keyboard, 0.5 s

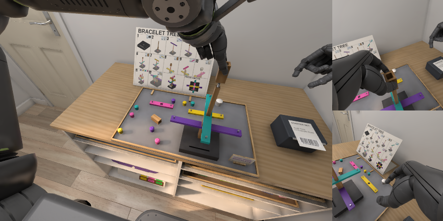R 344 194 286, -49 87 -9, -18 0 98, 20, tips 13 16 105, 13 62 105, 5 36 62, -9 34 56, -18 33 50. L 130 159 279, 49 87 -12, -26 1 -97, 9, tips 14 -24 104, 13 -54 105, 6 -38 53, -8 -36 47, -18 -35 43. Base. Camera 493, 0 74 67, 100 0 0

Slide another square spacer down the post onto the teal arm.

L> f11 s1 i1 q2 x9
